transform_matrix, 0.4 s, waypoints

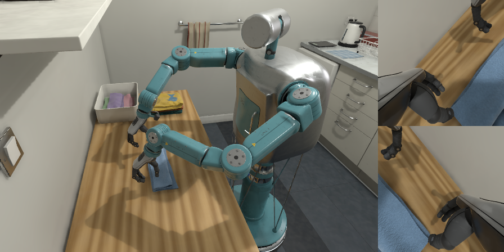R 610 -115 72, -24 -4 -97, 96 13 -25, 42, tips 15 18 124, 21 75 125, 4 76 125. L 600 119 72, -25 4 -97, -96 15 25, 42, tips 15 -18 124, 21 -75 125, 4 -75 125. Base. Camera 613 806 772, -21 -80 -56, -97 25 0
right matrix: -0.137 0.960 -0.244 0.610 0.991 0.132 -0.037 -0.115 -0.004 -0.247 -0.969 0.072; gripper: 0.042; thumb: 0.015 0.018 0.124; index: 0.021 0.075 0.125; middle: 0.004 0.076 0.125
left matrix: -0.151 -0.957 -0.248 0.600 -0.989 0.145 0.039 0.119 -0.002 0.251 -0.968 0.072; gripper: 0.042; thumb: 0.015 -0.018 0.124; index: 0.021 -0.075 0.125; middle: 0.004 -0.075 0.125
base: 0.000 0.000 0.000

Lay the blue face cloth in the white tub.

right matrix: -0.138 0.976 -0.170 0.608 0.990 0.136 -0.022 -0.106 0.002 -0.171 -0.985 0.080
left matrix: -0.150 -0.972 -0.180 0.597 -0.989 0.148 0.024 0.116 0.003 0.181 -0.983 0.080; thumb: 0.015 -0.018 0.125
base: 0.000 -0.001 0.000
